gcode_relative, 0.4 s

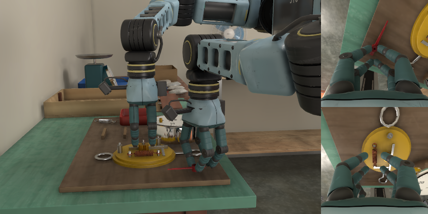R 459 51 69, 0 0 -100, 0 -100 0, 26, tips 19 -21 131, 19 21 131, -19 21 131, -19 -21 131. L 342 131 36, 0 0 -100, 42 -91 0, 8, tips 19 12 131, 19 -12 130, -19 -7 131, -19 4 131. Base. Camera 472 781 290, -7 -98 -21, -100 7 -2

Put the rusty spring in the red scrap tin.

T1 G91 G1 X-0.9 Y-0.3 Z-17.1 A0.0 B0.0 C0.0 S26.0
T2 G91 G1 X0.0 Y0.0 Z0.0 A0.0 B0.0 C0.0 S0.0
T2 M100 (index) 1.0 0.0 0.6
